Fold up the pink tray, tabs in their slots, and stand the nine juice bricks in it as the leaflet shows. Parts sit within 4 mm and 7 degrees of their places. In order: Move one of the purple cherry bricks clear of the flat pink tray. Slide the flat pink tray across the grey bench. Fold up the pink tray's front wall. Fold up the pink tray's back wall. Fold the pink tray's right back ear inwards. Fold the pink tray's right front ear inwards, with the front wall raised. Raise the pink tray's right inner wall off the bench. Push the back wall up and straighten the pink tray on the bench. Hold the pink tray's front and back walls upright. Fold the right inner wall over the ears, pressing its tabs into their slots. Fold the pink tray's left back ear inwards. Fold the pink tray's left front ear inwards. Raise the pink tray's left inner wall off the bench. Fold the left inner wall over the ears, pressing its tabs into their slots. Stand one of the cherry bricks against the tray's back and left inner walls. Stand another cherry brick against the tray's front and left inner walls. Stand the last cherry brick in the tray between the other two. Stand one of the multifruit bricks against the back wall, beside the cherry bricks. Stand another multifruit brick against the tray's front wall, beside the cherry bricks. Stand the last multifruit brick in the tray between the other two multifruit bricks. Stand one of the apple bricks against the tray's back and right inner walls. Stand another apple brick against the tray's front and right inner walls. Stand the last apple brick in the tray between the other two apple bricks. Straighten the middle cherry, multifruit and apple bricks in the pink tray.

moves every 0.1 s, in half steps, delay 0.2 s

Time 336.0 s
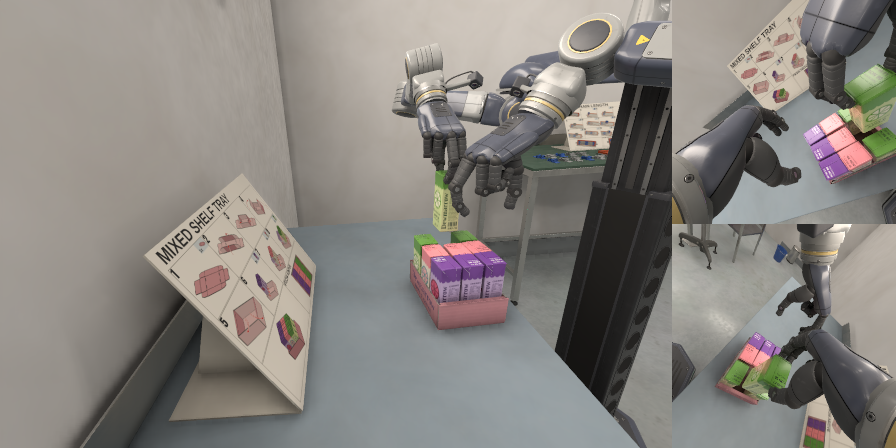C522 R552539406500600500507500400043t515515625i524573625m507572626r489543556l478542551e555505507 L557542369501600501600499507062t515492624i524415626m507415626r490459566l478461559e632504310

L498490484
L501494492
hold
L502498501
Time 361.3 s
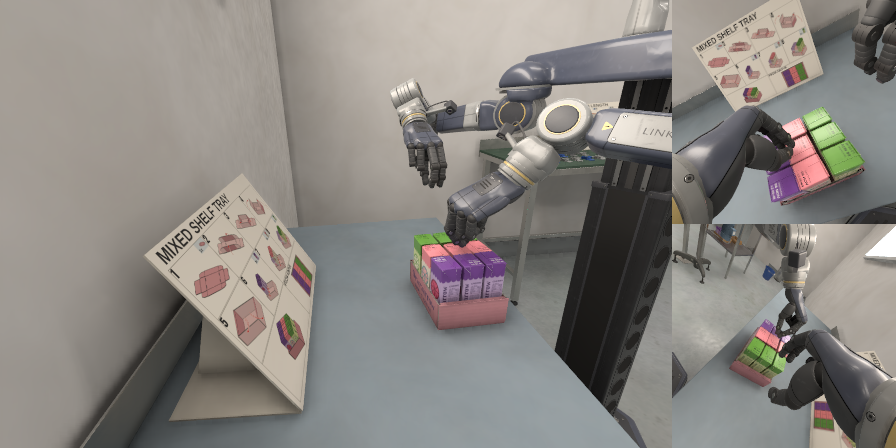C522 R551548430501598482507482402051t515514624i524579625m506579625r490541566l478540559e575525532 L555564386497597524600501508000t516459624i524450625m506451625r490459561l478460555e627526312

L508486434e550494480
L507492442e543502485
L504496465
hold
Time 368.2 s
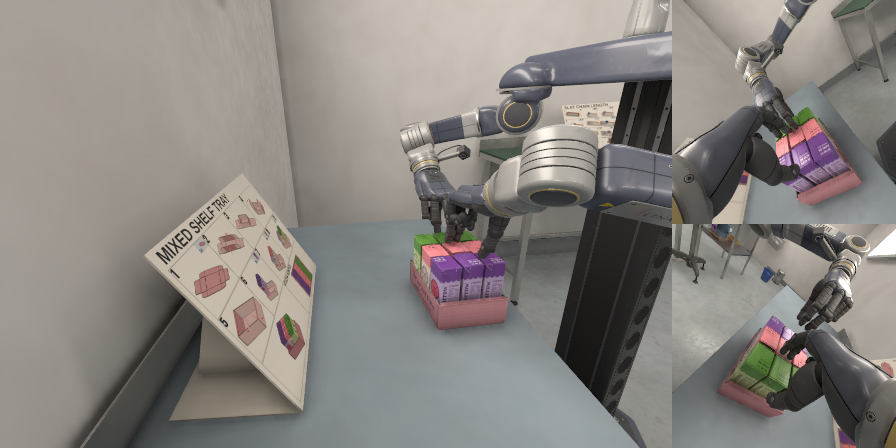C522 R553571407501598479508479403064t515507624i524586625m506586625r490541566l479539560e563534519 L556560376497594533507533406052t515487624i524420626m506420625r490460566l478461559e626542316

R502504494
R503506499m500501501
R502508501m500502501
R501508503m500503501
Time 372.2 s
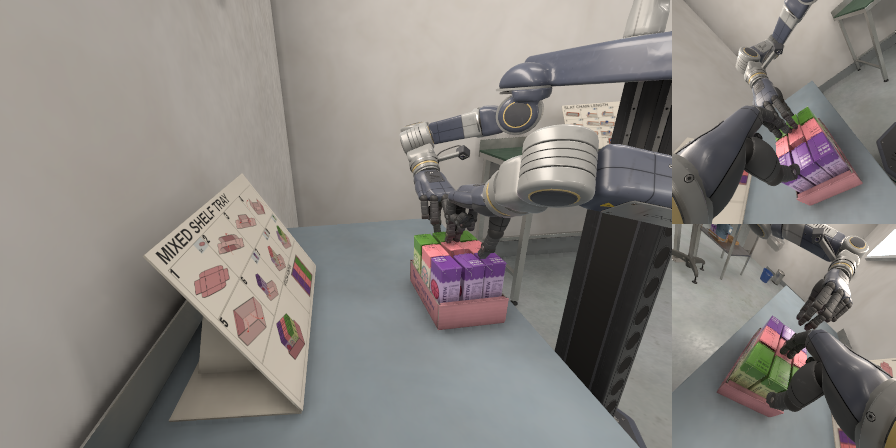C522 R553571408501598478507478403065t515507624i524587625m506588625r490541566l479539560e564535519 L556560376497594533507533406052t515487624i524420626m506420625r490460566l478461559e626542316

R503504493
R503504493
R503502493
R503500493m500498500
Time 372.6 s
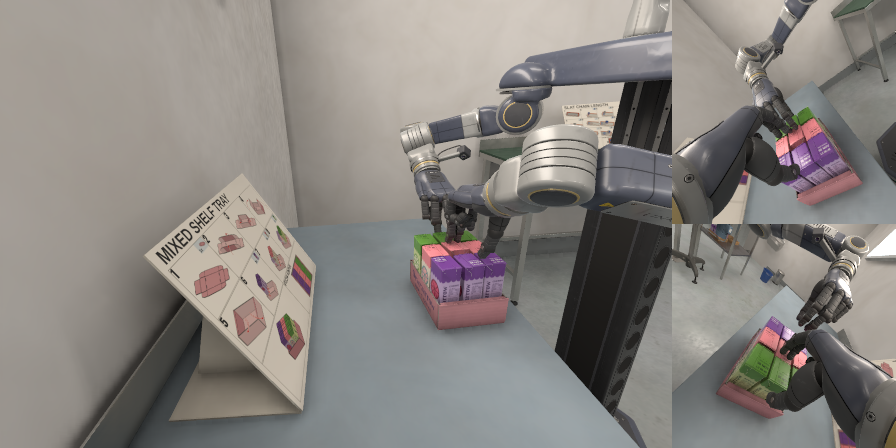C522 R553571407501598478508478403064t515507624i524587625m506585625r490541566l479539560e563535518 L556560376497594533507533406052t515487624i524420626m506420625r490460566l478461559e626542316

R502498494
R503490499m501500500
R502478505m500502500e497480503
R500464520m500503500
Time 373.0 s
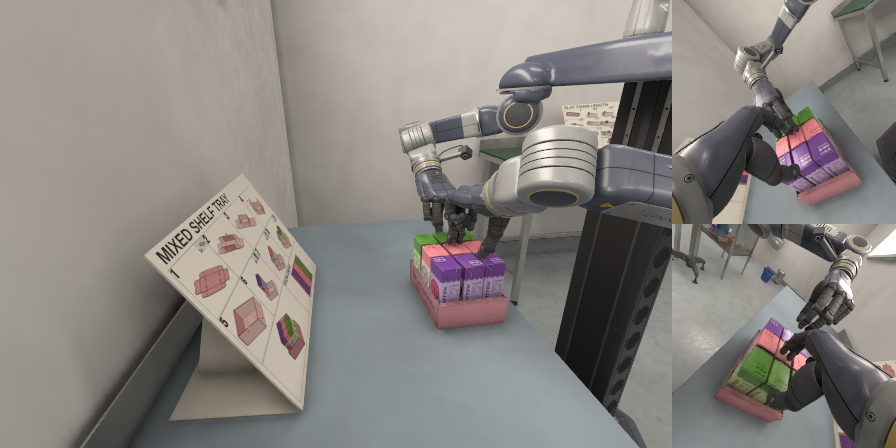C522 R553571405502598479508479403063t515507624i524587625m506583625r490541566l479539560e562534517 L555560376497594533507533406052t515487624i524420626m506420625r490460566l478461559e626542316

R499458539
R499462558
R498470566
R497480564e539500540
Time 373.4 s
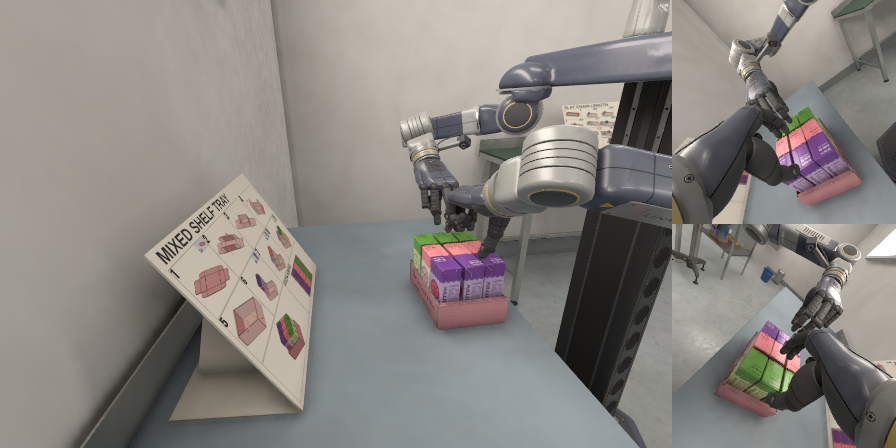C522 R553564409501598479507479402064t515507624i524587625m506586625r490541566l479539560e564530520 L556560376497594533507533406052t515487624i524420626m506420625r490460566l478461559e626542316

R497490549
R499496523
hold
hold
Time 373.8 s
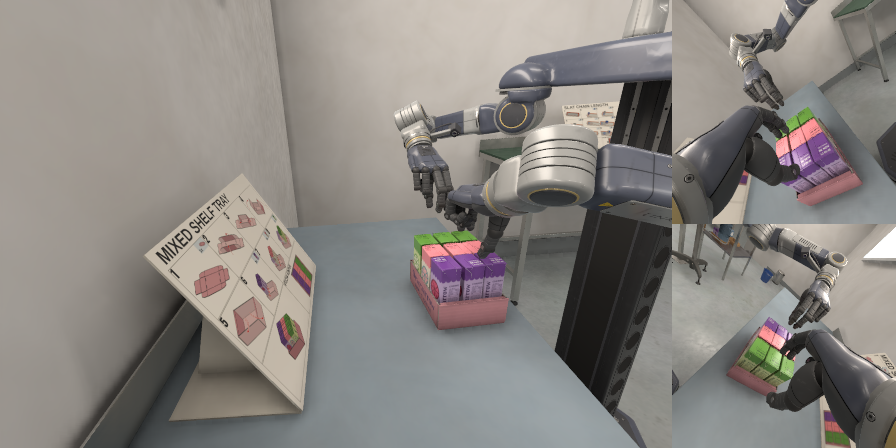C522 R552560423501598479507479403064t515507624i524587625m506586625r490541566l479539560e573531530 L556560376497594533507533406052t515487624i524420626m506420625r490460566l478461559e626542316

hold
L503500497500486496500e515498491
L504502495499470491500
L506502492500464489500
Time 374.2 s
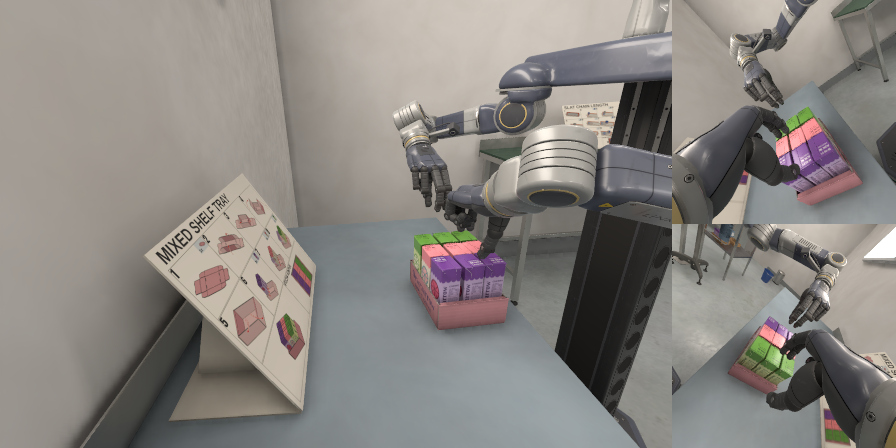C522 R552560423502598479508479403064t515507624i524587625m506586625r490541566l479539560e573531530 L555560376497594533507533406052t515487624i524420626m506420625r490460566l478461559e626542316

L506502492500464489500
L506502492499464491500
R502500501 L505502493498464490500e532494485
L503502493498466488500e530492486
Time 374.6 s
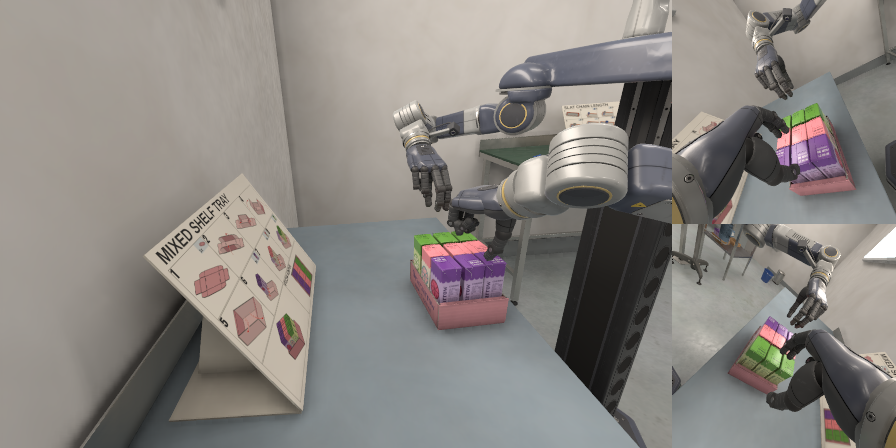C522 R552560423502598479508479403064t515507624i524587625m506586625r490541566l479539560e573531530 L556561374497595532533531411052t515487624i524420626m506420625r490460566l478461559e633543313

L504504491500466489500e527492487
L505504493499464491500
L505502493499464491500
L504502491500464489500
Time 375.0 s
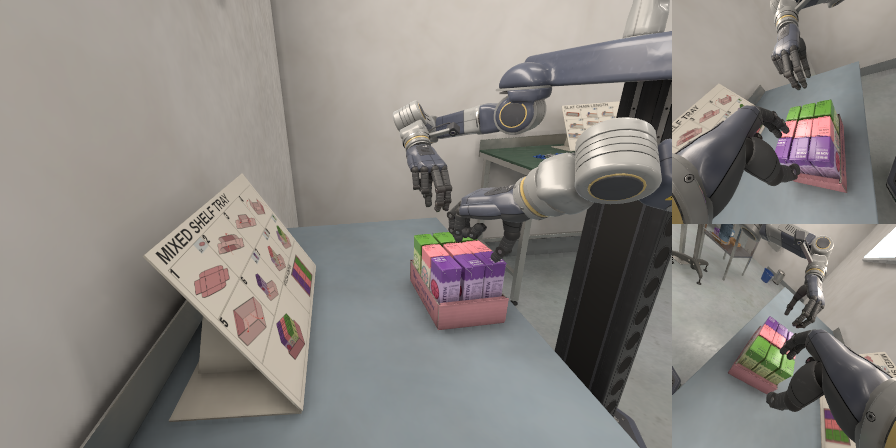C522 R552560423502598479508479403064t515507624i524587625m506586625r490541566l479539560e573531530 L556562373496595530558526423052t515487624i524420626m506420625r490460566l478461559e641542310

L504502491498464488500
L505502493498466488500e516470487
L503502493499466491500
L503502493499464491500
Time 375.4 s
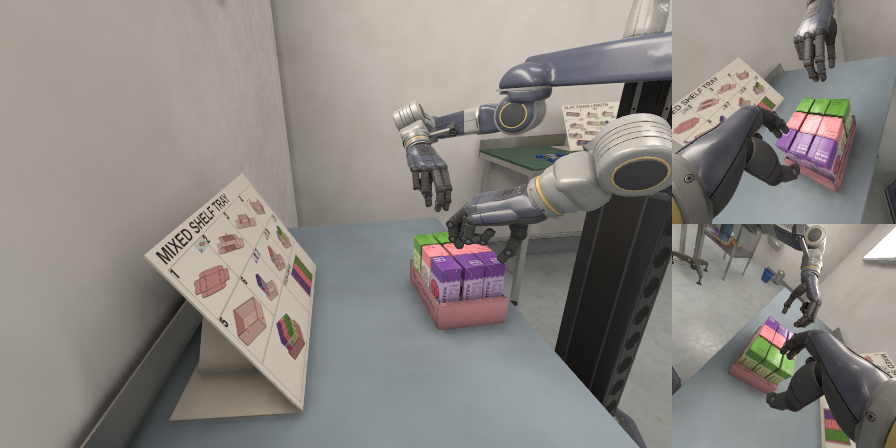C522 R552560423502598479508479402064t515507624i524587625m506586625r490541566l479539560e573531530 L557563371496596528579520443052t515487624i524420626m506420625r490460566l478461559e646539307

L505502493498464488500
L505502493498464488500
L503504493500464489500
L503502493500464489500
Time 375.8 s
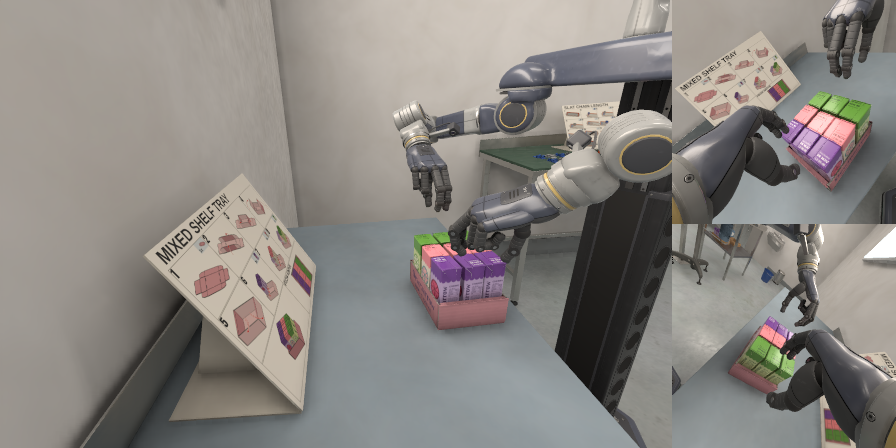C522 R552560423502598479508479402064t515507624i524587625m506586625r490541566l479539560e573531530 L557563369496596526593513466052t515487624i524420626m506420625r490460566l478461559e648532305

L505504493500466489500e490468498
L505508493499466491500e487474501
L502516494499470491500e487488501
L503536499499482493500
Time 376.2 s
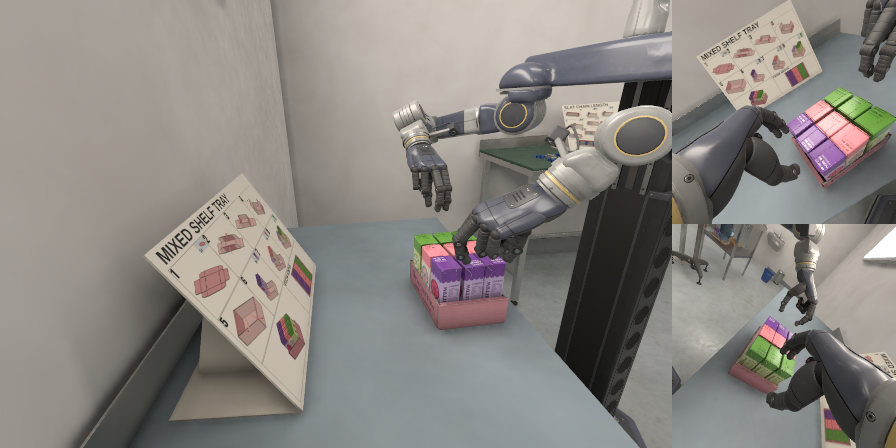C522 R552560423502598479508479402064t515507624i524587625m506586625r490541566l479539560e573531530 L558564367497597525599506489052t515487624i524420626m506420625r490460566l478461559e648526304

L502550501499492497500
L502548501
L504540502
L504530502
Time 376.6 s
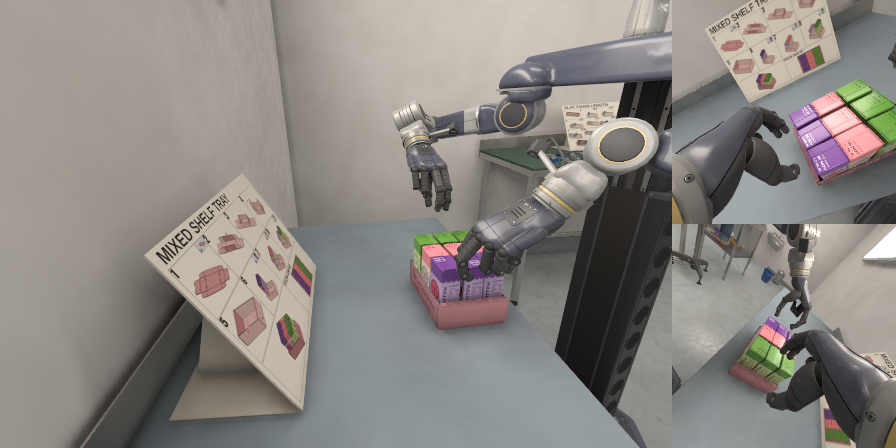C522 R552560423502598479508479403064t515507624i524587625m506586625r490541566l479539560e573531530 L558572366498597524600500508052t515487624i524420626m506420625r490460566l478461559e646528305

L502518501
L502508501
hold
hold
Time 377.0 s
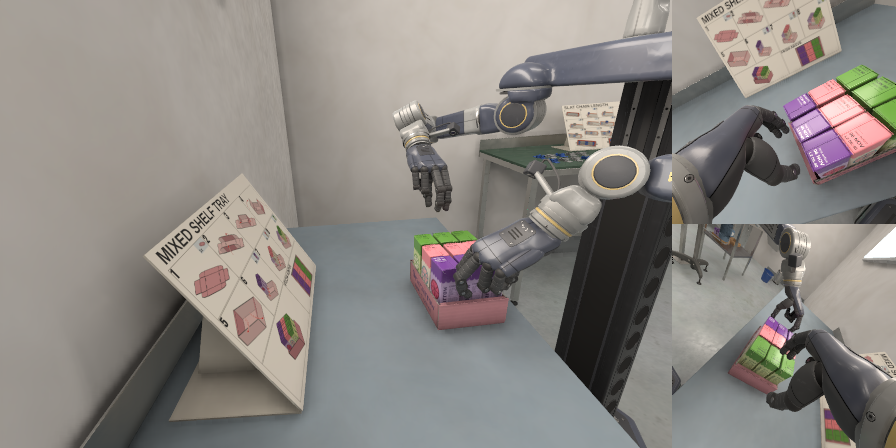C522 R552560423502598479508479402064t515507624i524587625m506586625r490541566l479539560e573531530 L558579366498597524600500508052t515487624i524420626m506420625r490460566l478461559e646532305

R505490513t500497500i500503500m500504500 L503478488t500504500i500496500m500496500e507480494
R508482527t500488500i500512500m500513500 L504458476t500512500i500487500m500488500
R510478532t500481499i500516500m500520500 L506448470t500520500i500480500m500480500
R512478533 L508446466t500521499i500479499m500479500
